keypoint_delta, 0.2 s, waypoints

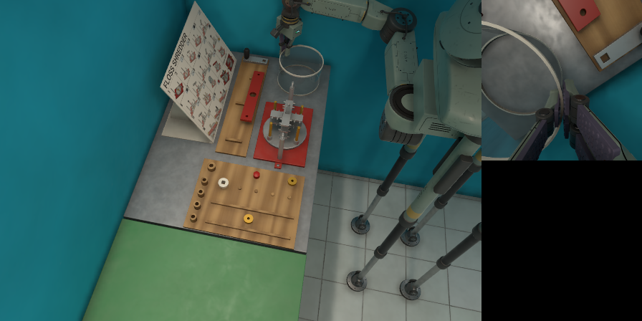R 172 1113 1204, 0 100 0, -66 0 76, 2. Base. Camera 2009, 0 84 54, 100 0 0

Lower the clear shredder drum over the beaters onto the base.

R498469496498501503504501496 B500501500
